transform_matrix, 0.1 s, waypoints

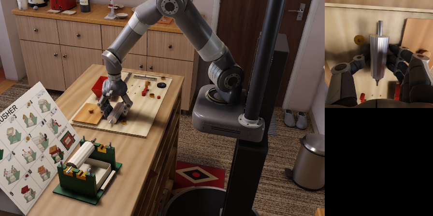R 541 27 39, 0 0 -100, 100 2 0, 54, tips 0 -40 176, 30 38 178, 0 38 178, -30 38 178. Base. Camera 36 1229 877, 19 -82 -53, -97 -25 4
matrix: -0.025 1.000 0.000 0.541 1.000 0.025 -0.001 0.027 -0.001 0.000 -1.000 0.039; gripper: 0.054; thumb: 0.000 -0.040 0.176; index: 0.030 0.038 0.178; middle: 0.000 0.038 0.178; ring: -0.030 0.038 0.178
base: 0.000 0.000 0.000

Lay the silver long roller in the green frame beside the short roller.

matrix: -0.023 1.000 0.005 0.541 1.000 0.023 -0.005 0.027 -0.005 0.005 -1.000 0.040; gripper: 0.044; thumb: 0.000 -0.034 0.176; index: 0.030 0.033 0.178; middle: 0.000 0.033 0.178; ring: -0.030 0.033 0.178
